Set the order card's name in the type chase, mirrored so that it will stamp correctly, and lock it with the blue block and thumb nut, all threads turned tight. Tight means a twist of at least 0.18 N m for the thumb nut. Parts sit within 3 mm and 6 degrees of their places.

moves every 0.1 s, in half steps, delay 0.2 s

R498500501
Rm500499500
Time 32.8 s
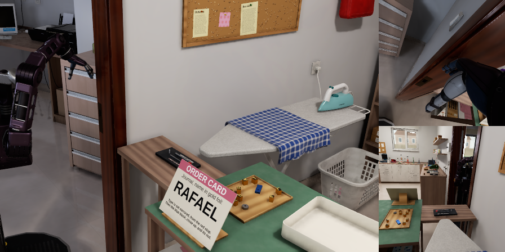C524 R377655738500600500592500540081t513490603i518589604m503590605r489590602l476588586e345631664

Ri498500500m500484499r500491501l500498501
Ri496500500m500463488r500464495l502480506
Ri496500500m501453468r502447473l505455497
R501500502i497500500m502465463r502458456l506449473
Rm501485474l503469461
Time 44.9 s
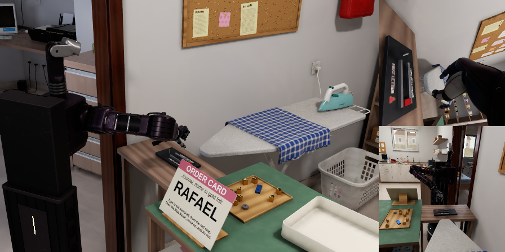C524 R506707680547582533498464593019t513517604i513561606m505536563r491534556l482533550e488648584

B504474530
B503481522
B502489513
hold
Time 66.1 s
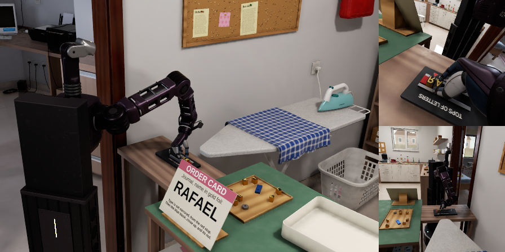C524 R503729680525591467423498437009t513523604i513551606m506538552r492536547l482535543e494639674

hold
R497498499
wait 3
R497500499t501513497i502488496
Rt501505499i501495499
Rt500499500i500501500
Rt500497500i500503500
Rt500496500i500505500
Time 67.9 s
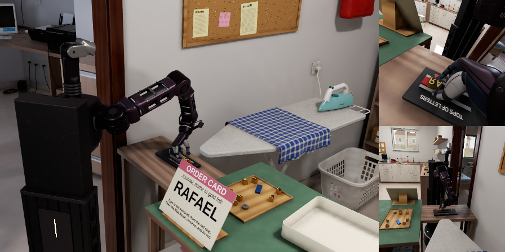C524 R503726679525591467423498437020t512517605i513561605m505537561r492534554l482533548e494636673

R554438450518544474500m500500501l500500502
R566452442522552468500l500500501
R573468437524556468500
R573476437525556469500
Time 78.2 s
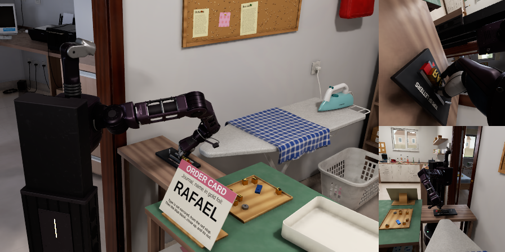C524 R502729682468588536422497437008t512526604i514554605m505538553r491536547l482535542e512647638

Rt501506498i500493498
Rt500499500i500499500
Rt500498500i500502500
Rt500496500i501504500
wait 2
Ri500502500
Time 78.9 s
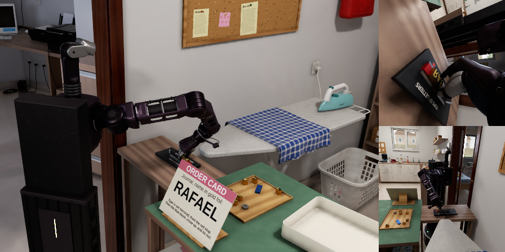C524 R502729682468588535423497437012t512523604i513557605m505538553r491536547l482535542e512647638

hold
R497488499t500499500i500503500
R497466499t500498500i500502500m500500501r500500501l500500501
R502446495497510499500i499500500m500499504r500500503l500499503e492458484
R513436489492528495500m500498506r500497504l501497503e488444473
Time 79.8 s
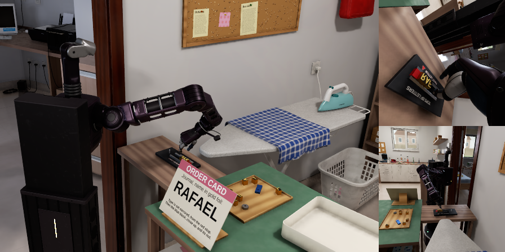C524 R506717680480591536411498455016t512519604i513560605m505536559r492534552l482533546e509636630

R538480471491568493500m500500501
R540484470492570496500r500500502l500500501
R540488470495568498500l500500501
R543490471497570497500
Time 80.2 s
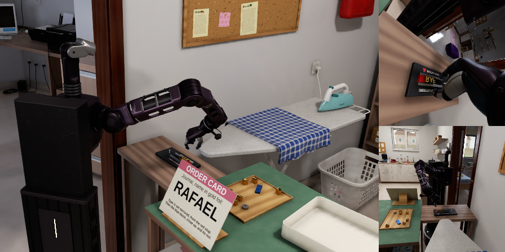C524 R515712674500594533400501499016t513519604i513560605m505536562r492534554l483532549e505628621

R543492471501568497500r500500501
R543494471502570499500l500501501
R543496471504568500500
R543496471504570500500
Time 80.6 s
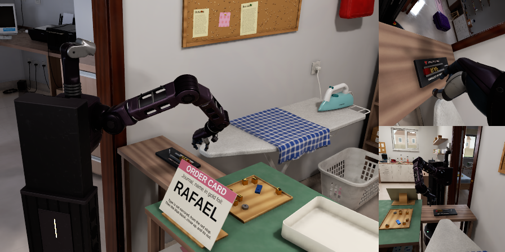C524 R524710668516595528411501545016t513519604i513560605m505536562r492534555l482532549e502624614

R543498471505568502500
R545498471506568504500
R545500473506568504500
R545502473506570504500
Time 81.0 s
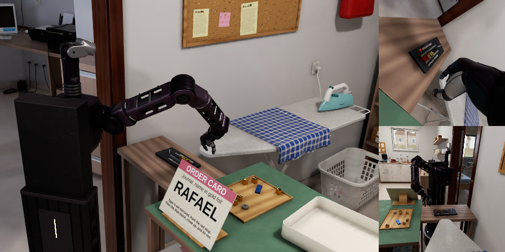C524 R533710662526594521441498581016t513519604i513560605m505536562r492534555l482533550e499622607

R545504473506570504500
R545504473507568506500
R545506473507568506500
R545508473505568507500
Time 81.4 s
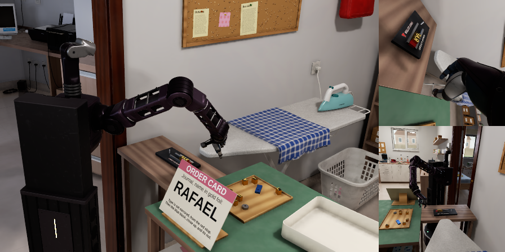C524 R543711656530595512485493599016t513519604i513560605m505536562r492534555l482533550e497623601

R546508474502568506500
R547510476500568506500
R547514476500568506500
R547518476498568507500
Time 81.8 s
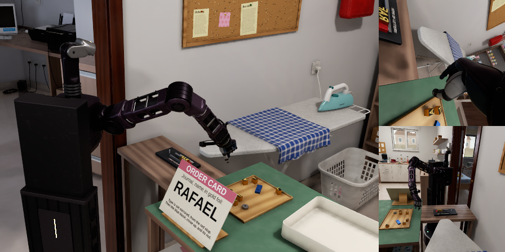C524 R553712650528596501531490595016t513519604i513560605m505536562r492534555l482533550e497627597

R547520476496568506500
R545524477493566505500
R542530480493560505500
R537538484491552503500
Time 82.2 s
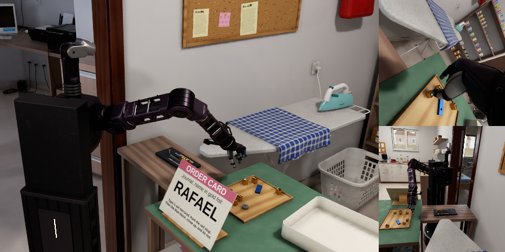C524 R562716644520597488571494570016t513519604i513560605m505536562r492534555l482533550e501633597

R528542490492538503500
R515544494494522500500
R506534498497510499500
R501518502
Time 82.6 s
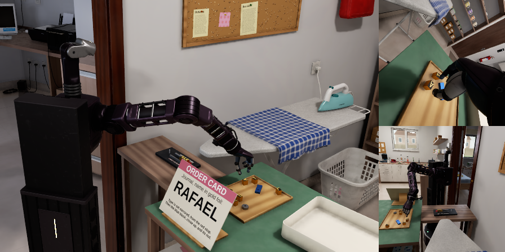C524 R568724640511597478590500544016t513519604i513560605m505536562r492534555l482533550e505641601

hold
hold
hold
hold
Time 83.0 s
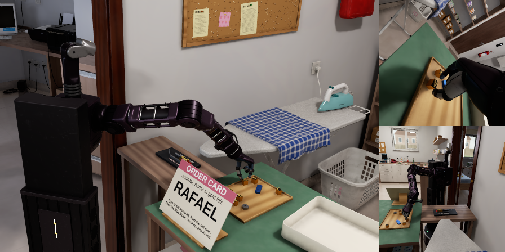C524 R569728640511597477591500542016t513519604i513560605m505536562r492534555l482533550e506642602

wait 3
R497508503500502500500
R497516503
R499518503
R499514503t500504500i500496500
R498510501
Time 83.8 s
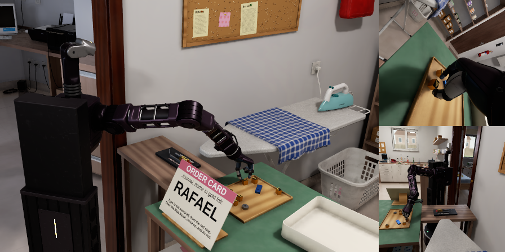C524 R569730641510597477591500541016t513519604i513560605m505536562r492534555l482533550e507644603

R498506501i500496500
Rt500503500i500496500
R498500501t500503500i500496500
Ri500496500
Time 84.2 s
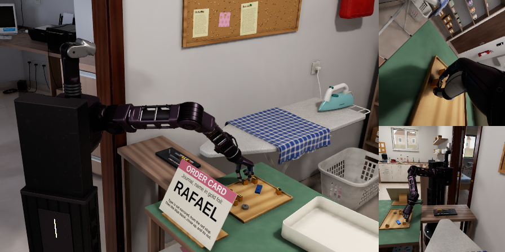C524 R569732641510597477591500542011t513523604i513556605m505536562r492534555l482533550e507645603

Ri500497499
Rt500507498i501492497m500500498r500500498l500500498
Rt501512497i502488496m500500497
Rt501512496r500500497l501500498
R498488501t501513496i502488496m500500497l501500498
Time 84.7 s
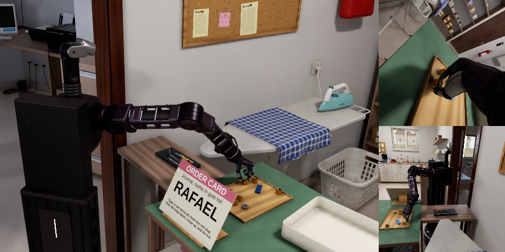C524 R569732641510597477591500542008t513524604i513554605m505536561r492534554l482533549e507645603

R498468501r500500498
R491442505500494500500m500500497r500500498l500500498
R479420512500480500500
R466420519500460500500m500500497r500500498l500500498
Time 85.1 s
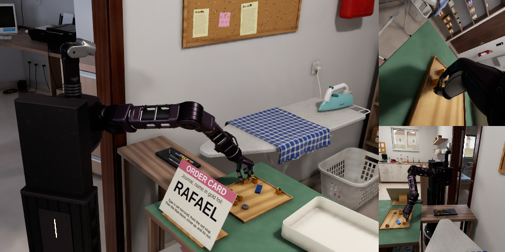C524 R569728641510597477591500542008t513525604i513553605m505536558r492534552l483533547e506642602

R456436525500444500500
R449458530500434500500m500500498r500500498l500501498
R447472530500432500500
R447478530499432498500
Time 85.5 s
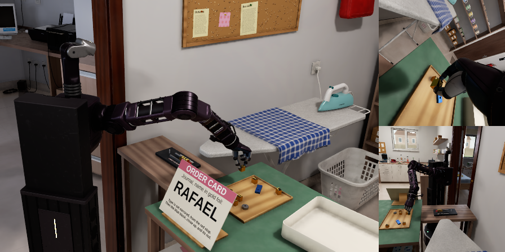C524 R563714644517597481576500565008t513525604i513553605m505536554r492534550l482533545e500630599

R448480532499432498500m500501499r500501499l500501499e488424600
R445486535500430500500e491442597
R442490534499428503500e495468572
R443492532501430502500e498486546
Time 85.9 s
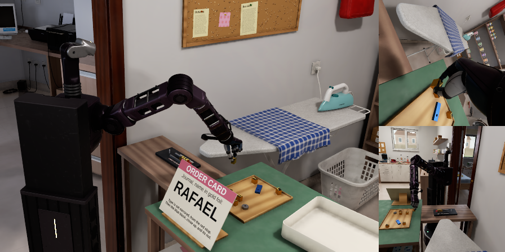C524 R553710650525596490539499592008t513525604i513553605m506537553r492534548l482535543e497616613

R447492528500430500500r499501499e502494533
R447494528498430501500
R447496530498430501500
R448496532498430501500
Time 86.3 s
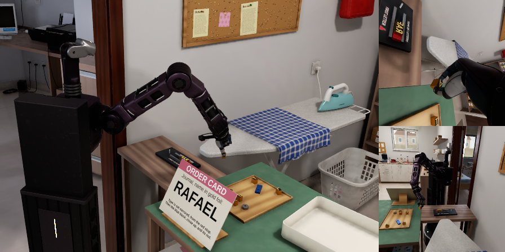C524 R543708657528596503492500600008t513525604i513553605m506537553r492535547l482535543e496613620

R449498530498430501500
R449500530498430501500
R450500531498430501500
R450500531498430501500
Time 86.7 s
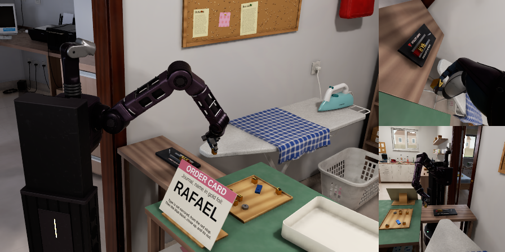C524 R533707663524596514447501585008t513525604i513553605m506537553r491535547l482535543e497614624

R450502531498430501500
R450504531498430501500e510514543
R450506533499432503500e509516548
R450506533499432503500e507516548
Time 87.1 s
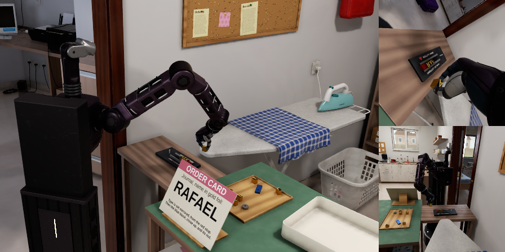C524 R523708669515596522414502551008t513525604i513553605m506537553r491535547l482535543e499616631

R450508533498432501500e505516547
R452510533500430500500e502516551
R450514533500430500500e506522545
R452518533499432503500e508526540
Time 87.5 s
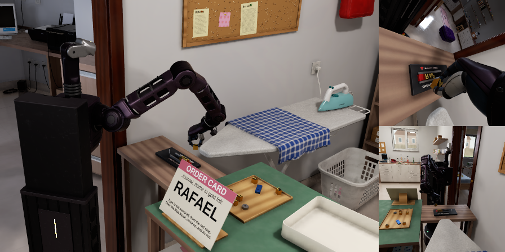C524 R514710676503597525400502507008t513525604i513553605m506537553r491535547l482535543e499618641

R454520532498436501500
R457524529498440501500
R460528525500448500500e504530539
R469532520501458502500e509534529
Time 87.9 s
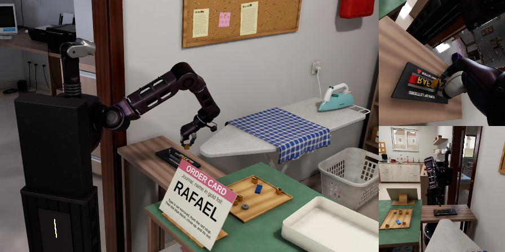C524 R504713682491597523408501462008t513525604i513553605m506537553r491535547l482535543e499623650

R480534514501472502500
R488528507500482500500
R491516503
hold
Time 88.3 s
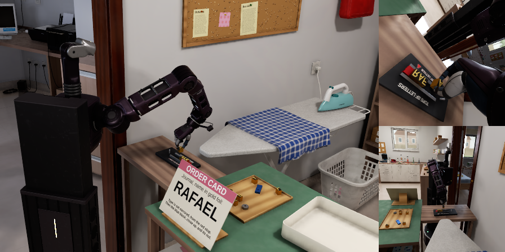C524 R499720686485597520421500439008t513525604i513553605m506537553r491535547l482535543e500629656

hold
hold
hold
hold
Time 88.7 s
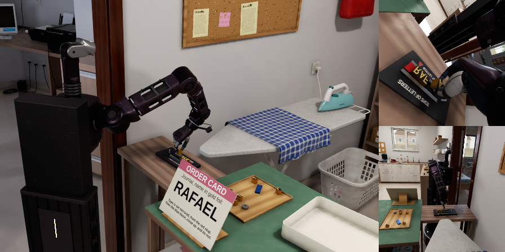C524 R498721686485597519422500437008t513525604i513553605m506537553r491535547l482535543e500629657

hold
R499498496
hold
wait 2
R498508501501500502500
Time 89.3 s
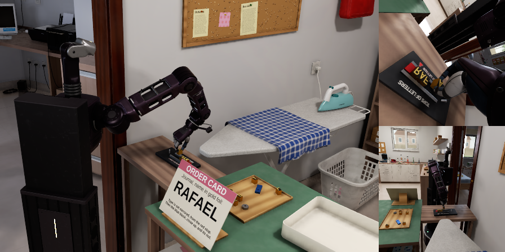C524 R498721686485597520422500437008t513525604i513553605m506537553r491535547l482535543e500629656

R498518501500498506500
R500524500
R500524500
R498520501
R498516501
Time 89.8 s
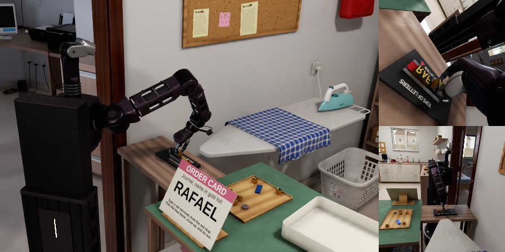C524 R499725686481596519423498437008t513525604i513553605m506537553r491535547l482535543e502633658

R497512499
R499510496
R500508496
R502504495
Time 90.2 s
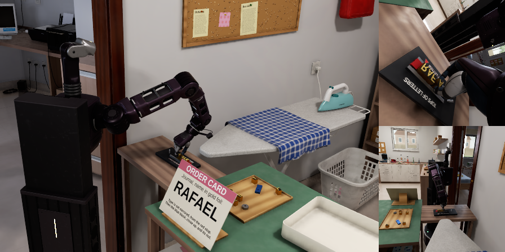C524 R499728686482596519423498437008t513525604i513553605m506537553r491535547l482535543e502635659

R502502495
R500500496
hold
hold
